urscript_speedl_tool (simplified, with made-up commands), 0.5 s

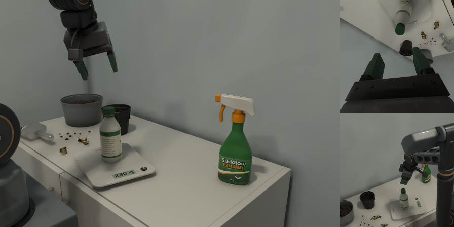R -177 133 771, 19 91 36, -97 24 -10, 65. Camera 412, 0 31 95, 100 0 0

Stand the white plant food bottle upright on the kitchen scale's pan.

halt
